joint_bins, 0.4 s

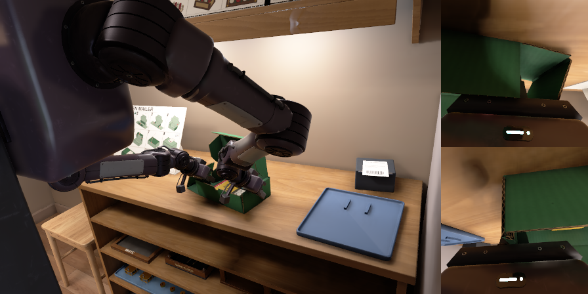R joints 48 27 -89 72 -16 -54 113, 587 -137 830, 61 -17 -77, 27 96 1, 10. L joints 12 -2 -19 65 5 -32 5, 629 86 832, 70 -12 -71, 16 99 0, 4. Torso joints 867. Base. Camera -259 -533 1368, 79 50 -35, 49 -86 -12

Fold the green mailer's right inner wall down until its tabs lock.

127 125 127 123 130 131 127 19 129 128 128 127 128 128 128 0 128 128 128 128
